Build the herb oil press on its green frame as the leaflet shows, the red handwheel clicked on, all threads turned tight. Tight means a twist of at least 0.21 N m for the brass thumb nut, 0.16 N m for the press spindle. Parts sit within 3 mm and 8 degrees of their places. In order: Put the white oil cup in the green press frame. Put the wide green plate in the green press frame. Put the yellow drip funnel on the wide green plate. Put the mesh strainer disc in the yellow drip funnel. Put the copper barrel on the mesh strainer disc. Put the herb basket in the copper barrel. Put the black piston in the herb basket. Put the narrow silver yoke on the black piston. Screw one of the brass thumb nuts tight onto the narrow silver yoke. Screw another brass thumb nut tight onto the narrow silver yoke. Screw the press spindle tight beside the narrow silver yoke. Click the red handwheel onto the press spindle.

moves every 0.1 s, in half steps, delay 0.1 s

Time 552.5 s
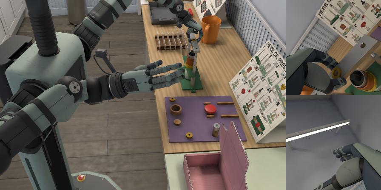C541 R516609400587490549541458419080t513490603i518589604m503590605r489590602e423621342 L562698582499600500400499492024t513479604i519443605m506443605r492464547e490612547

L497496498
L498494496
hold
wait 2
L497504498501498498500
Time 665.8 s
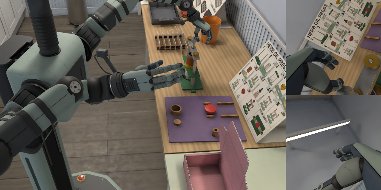C541 R516609400587490549541458419080t513490603i518589604m503590605r489590602e423622342 L569696576500600500404500527029t513477603i520435606m505435605r492466556e493619551

L466502528t503509501
L472502534t500508501
L483502520t496504501
L492498505t495501500
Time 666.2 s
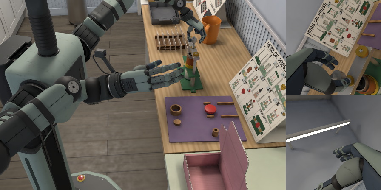C541 R516608401587490549541458419080t513490603i518589604m503590605r489590602e423622342 L562697582500600500404500526039t518487604i520435606m505435605r492466556e490619554

L498496496t495499500
Lt497498500
hold
L506498499
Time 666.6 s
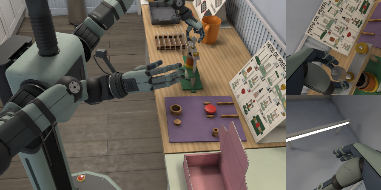C541 R516609400587490549541458419080t513490603i518589604m503590605r489590602e423622342 L562697582500600500404500527039t513486604i520435606m505435605r492466556e490619554

L515498498
L519498507
L519498514
L524498510
